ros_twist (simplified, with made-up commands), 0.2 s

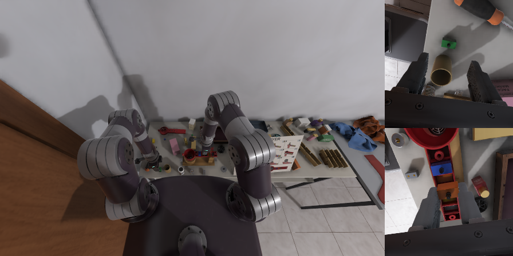R 376 -81 924, 1 0 -100, 100 1 1, 30. L 295 231 874, -1 0 -100, 100 9 -1, 61. Base. Head 0 56. Camera 13 1 1732, 56 0 -83, 0 -100 0

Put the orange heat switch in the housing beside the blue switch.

right_twist: {linear: {x: -0.009, y: 0.000, z: -0.001}, angular: {x: 0.00, y: 0.01, z: -0.07}}
right_gripper: {position: 0.026}
left_twist: {linear: {x: 0.000, y: 0.000, z: 0.000}, angular: {x: 0.00, y: 0.00, z: 0.00}}
left_gripper: {position: 0.061}
cmd_vel: {linear: {x: 0.000, y: 0.000}, angular: {z: 0.00}}
head: {pan: 0.00, tilt: 0.00}
